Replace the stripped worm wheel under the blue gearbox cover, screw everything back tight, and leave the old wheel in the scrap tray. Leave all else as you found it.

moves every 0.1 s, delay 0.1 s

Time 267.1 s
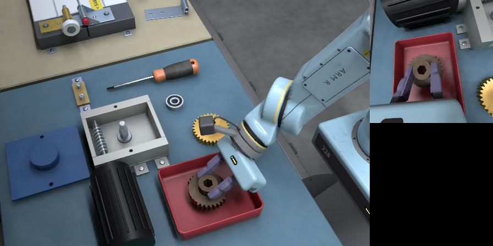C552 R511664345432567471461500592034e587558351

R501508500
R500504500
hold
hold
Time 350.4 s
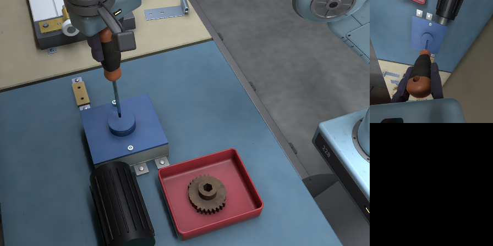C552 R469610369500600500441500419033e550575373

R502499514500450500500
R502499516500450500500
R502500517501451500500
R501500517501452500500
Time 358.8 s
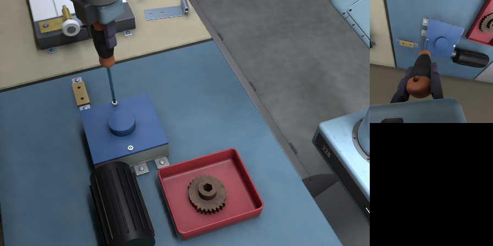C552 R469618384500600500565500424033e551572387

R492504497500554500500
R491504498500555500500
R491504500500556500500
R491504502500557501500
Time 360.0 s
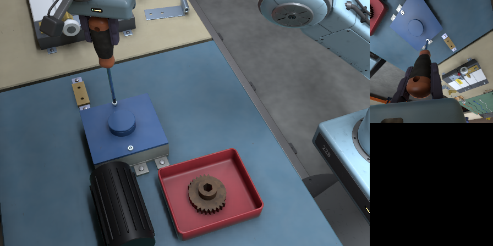C552 R462618388500600500403500523033e542583378

R503505507500556499500
R504505505500555499500
R504503504500545499500
R503498501501523500500
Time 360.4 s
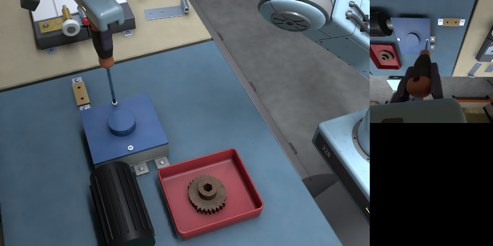C552 R464618391500600499450500587033e542583376

R500496499501496499500
R497495497500469500500
R494498496500453500500
R495499494500447500500
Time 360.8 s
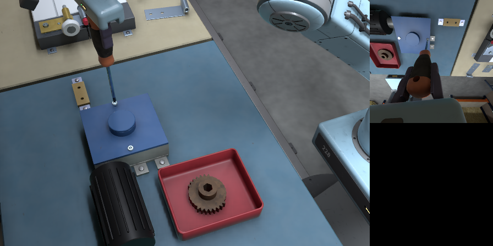C552 R463617390500600500434500575033e542583376

R497500493500446499500
R498500493501447499500
R499500492501446500500
R501499491500445500500
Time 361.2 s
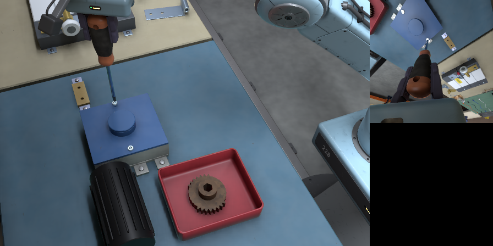C552 R462617387500600500400500503033e541584379

R503500493500444499500
R505501494500443499500
R506500494500443500500
R508499495501443500500
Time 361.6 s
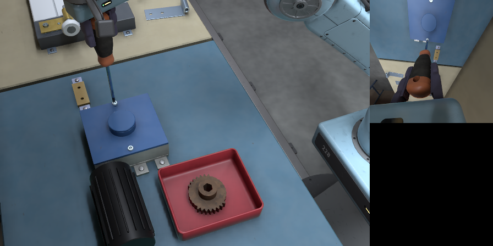C552 R464617384500600500432500427033e543581381

R508500497501444499500
R508499499500445499500
R508499501500446500500
R508500503500446500500
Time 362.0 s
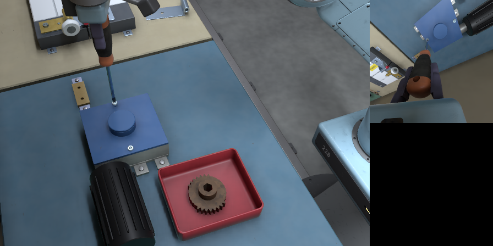C552 R467617383500600500510500401033e547576383

R507500504500446500500
R505500505501447500500
R505499506500448500500
R504499507500448500500
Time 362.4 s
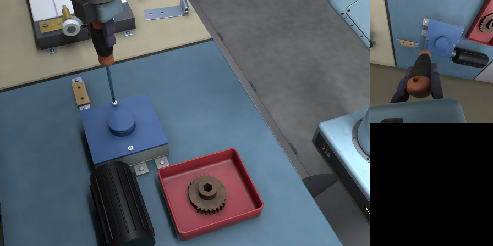C552 R470617385500600500579500439033e551573387

R502500508500449500500
R500500507500449500500
R499500507501450500500
R499501506501456500500
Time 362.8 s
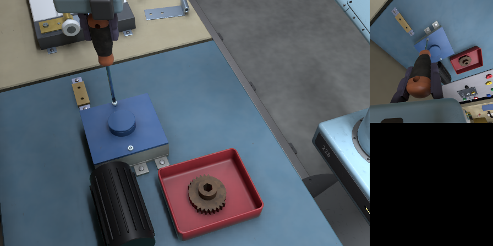C552 R470617388500600500599500512033e552572392

R499505503500476500500
R499508500499499500500
R501505497500524500500
R501505494500542500500
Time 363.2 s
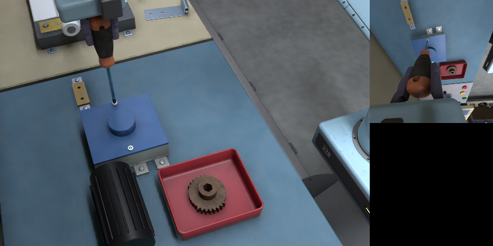C552 R470618389500600500594501535033e552572394

R500505493500550500500
R499505492500552500500
R497505492500552500500
R495505493499553500500
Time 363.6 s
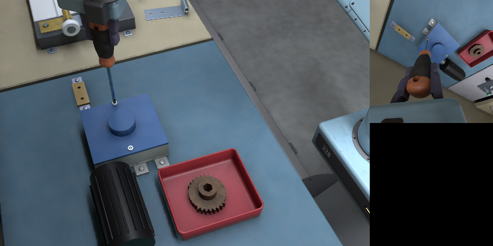C552 R471618386499600500593501463033e553571390

R494505494499554500500
R493505494500555500500
R492505496500554500500
R491505498499555500500
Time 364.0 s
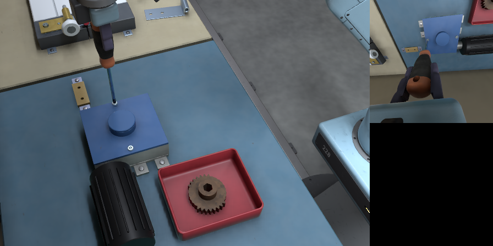C552 R468618383500600500538500407033e550573385

R491505499499556500500
R491505500500557500500
R491505502500558500500
R492505505500558500500
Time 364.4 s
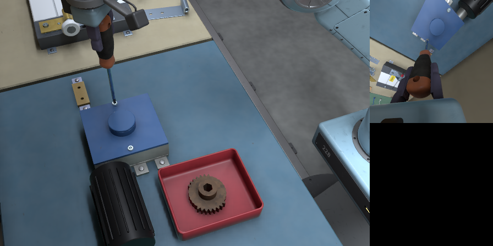C552 R465618383500600500457500410033e546577381

R493505506500558501500
R495505507500558501500
R496505508500557500500
R497505508500557500500
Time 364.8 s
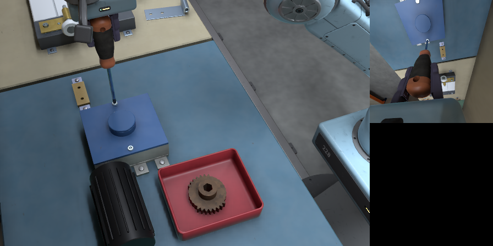C552 R463618386500600500403500474033e543581379

R499505508500556500500
R501505508500556500500
R503505507500556500500
R504505506500556499500
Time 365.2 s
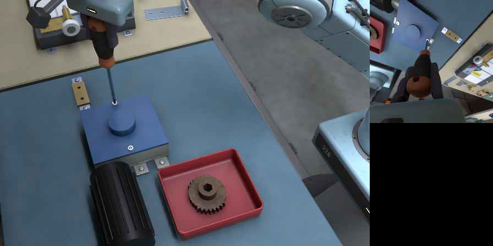C552 R463618389499600499416500554033e542583378

R505505505500552499500
R503505503500532499500
R501505500501512499500
R500505499501503499500
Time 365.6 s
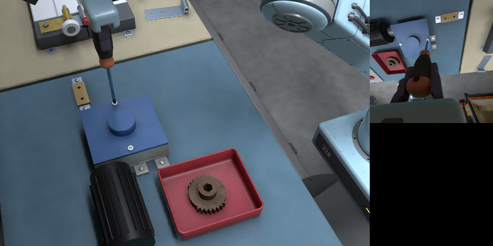C552 R464618391500600499460500591033e543582375

hold
hold
R500500500500502499500
R499496500500499499500
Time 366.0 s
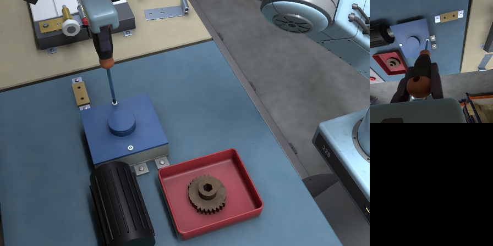C552 R464618391499600500461500592033e543582374

R497496498501479500500
R496497496500457500500
R495498494500447499500
R496500493500447499500
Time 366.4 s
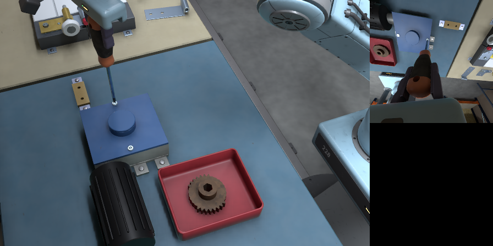C552 R463617390500600500426500568033e542583377

R497500492500446500500
R499499492500446500500
R501500493501445500500
R502500492501444500500
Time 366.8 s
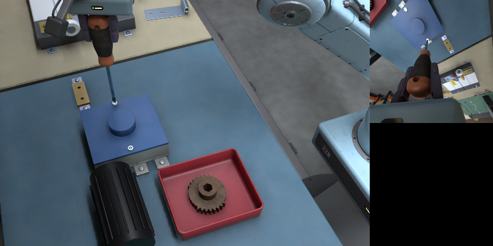C552 R462617386500600500400500492033e541583379

R504499493500444499500
R505500494500443499500
R507500495500442499500
R508500496501443500500
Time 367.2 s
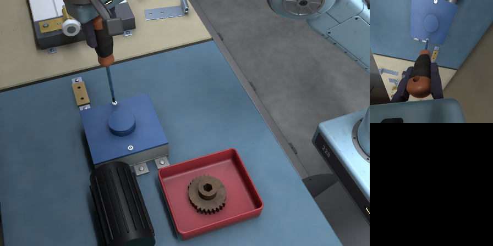C552 R464617384500600500441500419033e544580381

R508500499501444500500
R508500500500445500500
R507499501500446500500
R507499503500446500500
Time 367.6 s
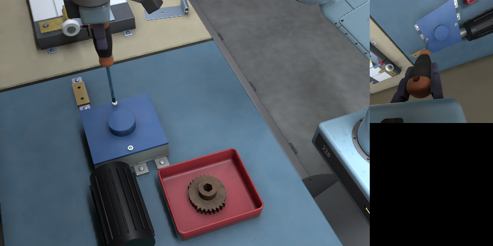C552 R467617383500600500522500402033e548575383

R507500504501447499500
R506500506501447499500
R504499507500448500500
R502499508500449500500
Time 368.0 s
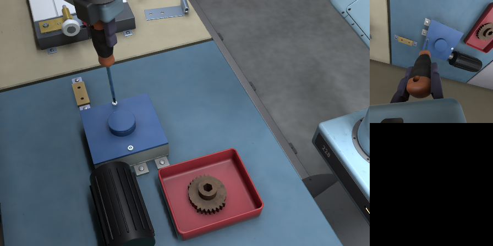C552 R470617385501600500586500448033e551572388

R501500507500448500500
R500500507500449500500
R499500508500451500500
R498504505500467500500
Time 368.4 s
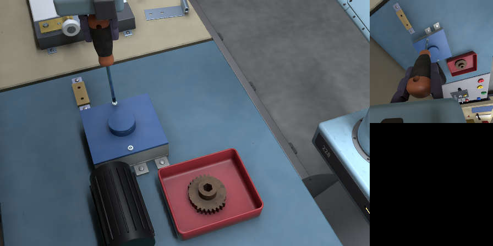C552 R470617388500600500597500523033e552572393

R499508501
R501506498500515500500
R501505495500537500500
R500505493500548499500
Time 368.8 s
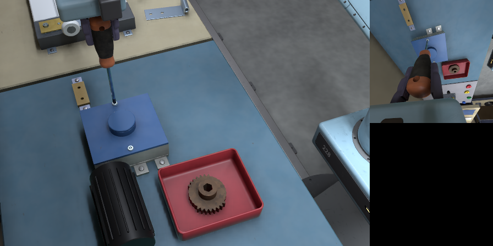C552 R470618389499600500597501526033e552572394

R499505492500552500500
R498505492500553500500
R496505492500553500500
R495505493499553500500
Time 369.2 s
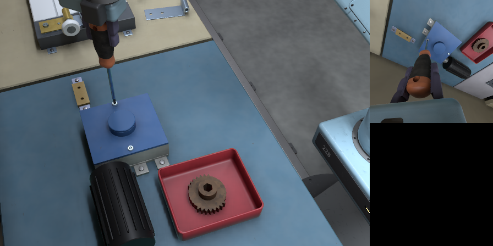C552 R470618385500600500588500452033e552572389

R494505495499554500500
R492505495499555500500
R491505496500555500500
R491505498500555500500
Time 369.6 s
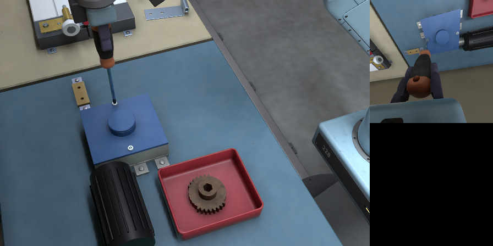C552 R468618383500600500526500403033e550574384

R491505500499556501500
R491505502499557501500
R492505503500558500500
R492505505500558500500
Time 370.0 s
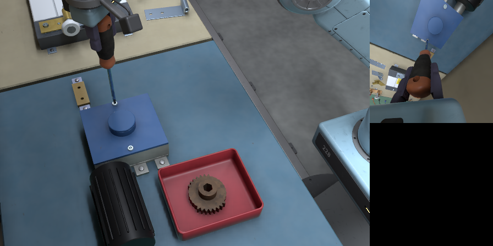C552 R465618383500600500446500416033e546578381

R494505507500558500500
R495505508500558500500
R497505508500559500500
R499505508500558500500
